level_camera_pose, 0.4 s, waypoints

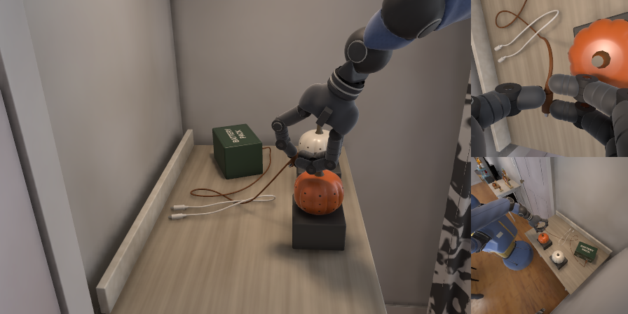R 106 390 823, -41 87 28, 81 49 -32, 3, tips 0 -16 159, 15 8 161, -15 11 161. Base. Camera 586, -2 42 91, 100 4 0
R526597456459587528581549468003t500500500i500500500m500500500 B500500500

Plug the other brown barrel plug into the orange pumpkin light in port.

R543597475460585536559553439000t500506497i500494496m500494497
